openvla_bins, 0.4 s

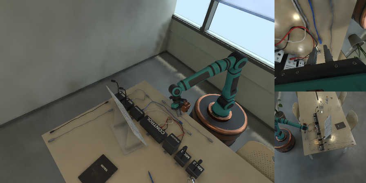R 351 190 1406, 26 90 36, 77 -41 49, 22. Base. Camera 1929, 7 -70 -71

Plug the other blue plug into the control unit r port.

142 144 125 128 126 126 43 128 128 128
